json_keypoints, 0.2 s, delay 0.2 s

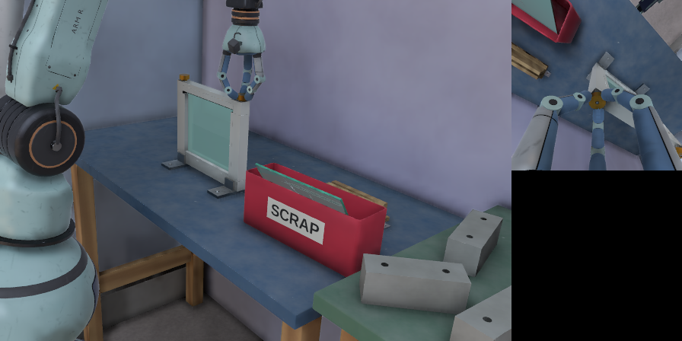R 404 152 241, 1 0 -100, -37 93 0, 20, tips 0 -17 146, 17 6 145, -15 11 146. Base. Camera -85 -907 512, 42 83 -36, 90 -43 5
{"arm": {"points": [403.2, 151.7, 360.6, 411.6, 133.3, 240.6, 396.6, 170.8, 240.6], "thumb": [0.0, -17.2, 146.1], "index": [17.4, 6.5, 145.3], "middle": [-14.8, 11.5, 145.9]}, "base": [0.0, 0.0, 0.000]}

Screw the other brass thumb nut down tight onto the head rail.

{"arm": {"points": [403.0, 152.3, 360.6, 405.5, 140.1, 240.6, 402.5, 164.7, 240.6], "thumb": [1.0, 1.9, 136.0], "index": [-8.6, 4.3, 132.3], "middle": [0.4, -11.8, 131.4]}, "base": [0.0, 0.1, 0.000]}
